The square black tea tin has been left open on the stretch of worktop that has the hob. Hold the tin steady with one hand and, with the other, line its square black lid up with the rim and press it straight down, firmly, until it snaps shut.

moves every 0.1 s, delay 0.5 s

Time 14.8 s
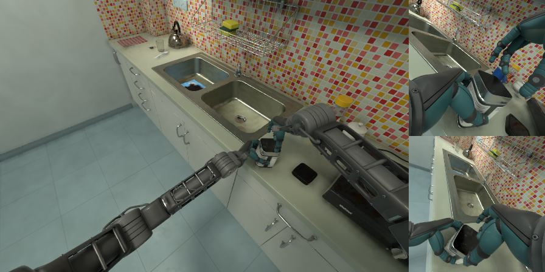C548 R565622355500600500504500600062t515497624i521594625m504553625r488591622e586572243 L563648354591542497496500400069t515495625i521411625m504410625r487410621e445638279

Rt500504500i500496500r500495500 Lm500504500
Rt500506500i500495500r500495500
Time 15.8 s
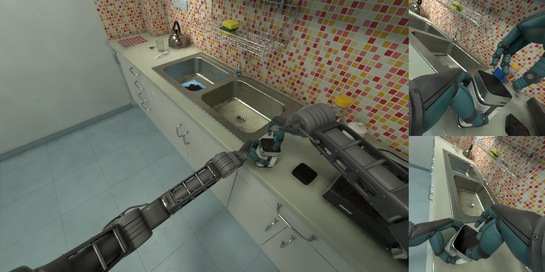C548 R565622355500600500504500600038t515511624i521577626m504551625r488576622e586572243 L563648354591542497496500400069t515495624i521411625m504410625r487411621e445638279

Rt500506500i500494500r500495500 Lt501480499
Rt500506500i500494500r500495500 Lt501481499
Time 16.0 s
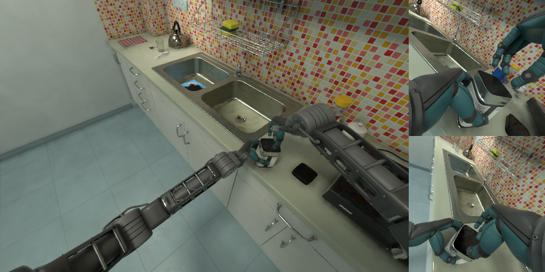C548 R565622355500600500504500600032t515515624i521574626m504551625r488573622e586572243 L563648354591542497496500400069t515495624i520411625m504411625r487411621e445638279

Rt499506500i500494500r500495500 Lr500503500
Rt499506500i500494500r500495500
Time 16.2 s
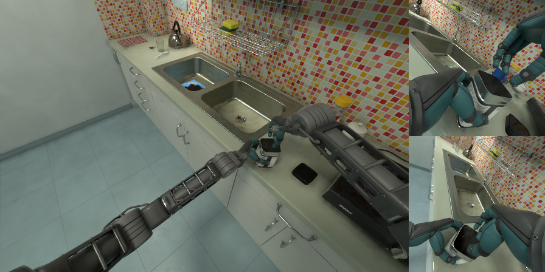C548 R565622355500600500504500600027t515519625i521570626m504551625r488570622e586572243 L563648354591542497496500400069t515495624i521411625m504411625r487411621e445638279

Rt500506500i500494500r500495500
Rt500506500i500494500r500495500
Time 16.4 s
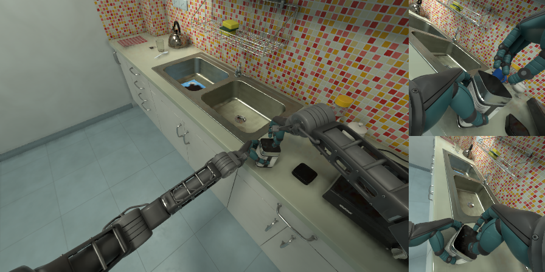C548 R565622355500600500504500600021t515523625i521567626m504551625r488567622e586572243 L563648354591542497496500400069t515495624i521411625m504411625r488411621e445638279

Rt500506500i500493500r500495500 Lt500482499
R501500500t500498500i500503500m500512500r500506500
